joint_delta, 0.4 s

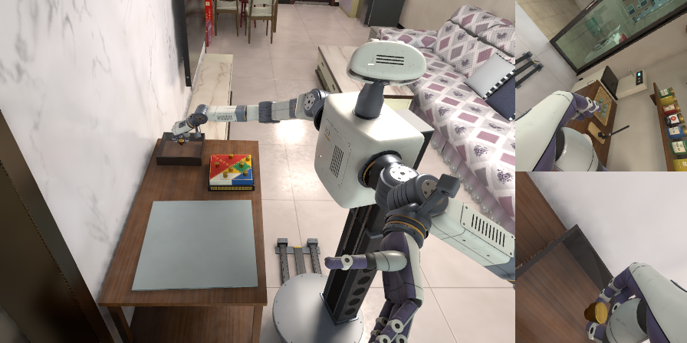R joints 20 56 -10 52 50 -37 -19, 536 -732 89, 0 -35 -94, 98 -16 6, 11, tips 15 27 124, 16 62 125, 6 44 67, -10 37 59, -21 39 54. L joints 83 109 -44 135 -128 84 -13, 401 527 636, 99 11 -7, 13 -93 36, 96, tips 15 12 123, 21 -106 124, 4 -106 125, -13 -107 122, -28 -104 102. Torso joints 806. Base. Camera 611 708 1048, -25 -73 -63, -96 29 5

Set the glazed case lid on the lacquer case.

R302598596735472437684489t504532487i505470486m500500500r500500500l500500500 L501504498500501497500500 B500500500
